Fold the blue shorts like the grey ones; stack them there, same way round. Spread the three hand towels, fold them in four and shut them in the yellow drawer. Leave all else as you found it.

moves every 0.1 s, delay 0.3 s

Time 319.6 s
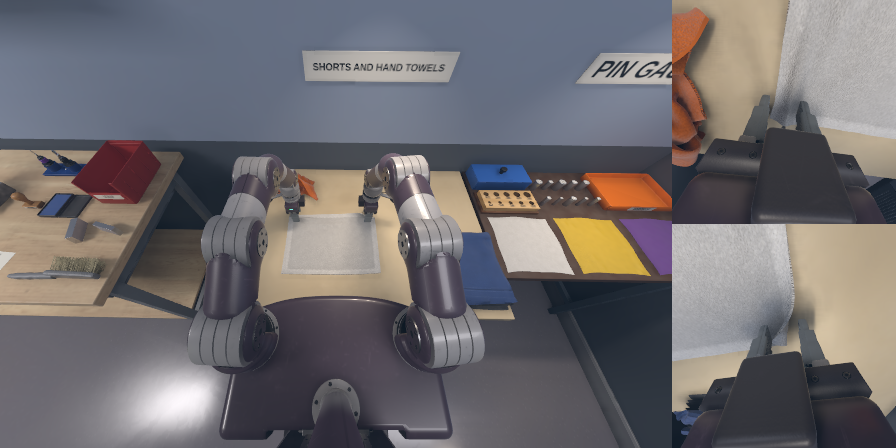C558 R537698388500600500500500600040e541589340 L461698388500600500499500400040e459589340 E500558

R500495500
hold
hold
R505515500500500500497 L501515497499500500497
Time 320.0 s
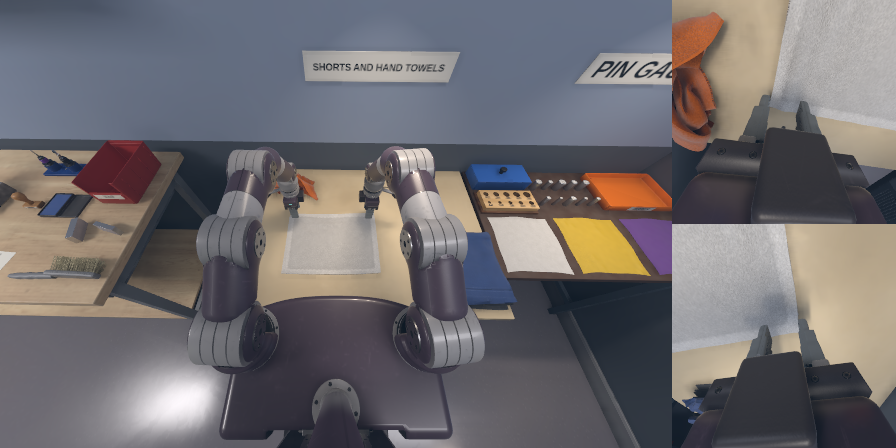C558 R537691388500600500500500600040e542583340 L461691389500600501499501400040e459584339 E500558

R508529500 L502529496499500500497
R507524500 L502524497
R503509500
L500499498
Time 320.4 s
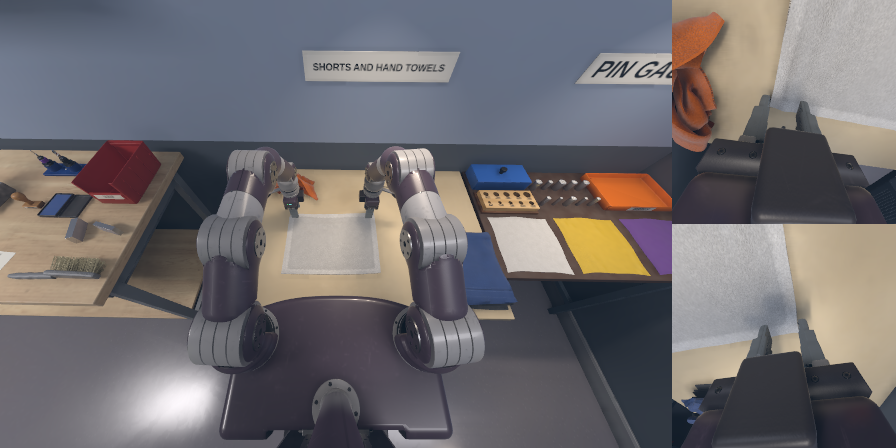C558 R538693388500600500500500600038e542585340 L461693388500600500499500400039e459585340 E500558

hold
hold
hold
hold
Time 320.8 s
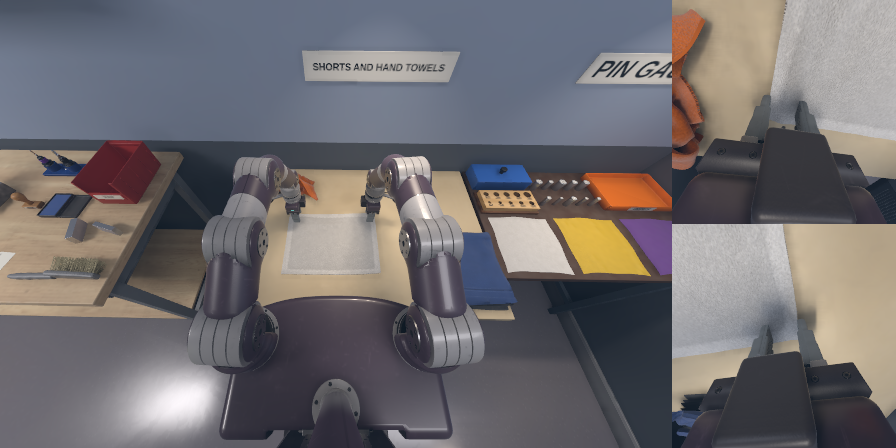C558 R539700388500600500500500600037e543590341 L461700387500600499499499400037e459590341 E500558

R500500499 L500500500
R500502499 L500502499
R500504499 L500504499
R500505499 L501505499
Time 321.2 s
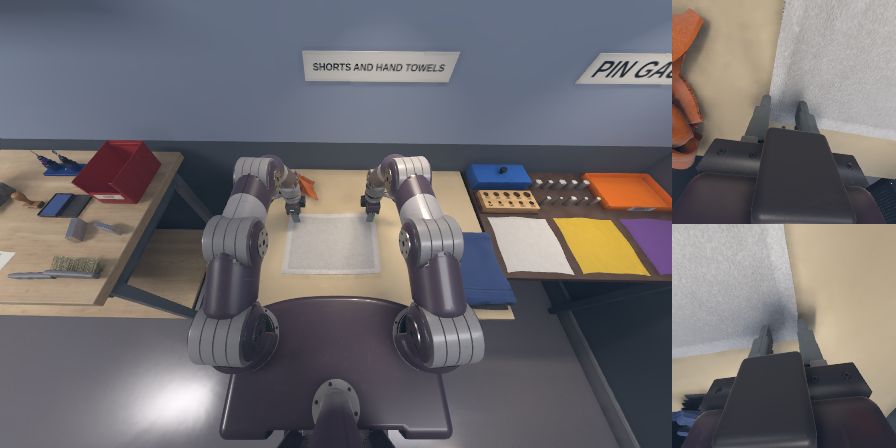C558 R539700388500600500500500600037e543590341 L461700387500600500499500400037e459590341 E500558

R500505499 L500505499
R500505499 L500505499
R500499499 L500499499
hold
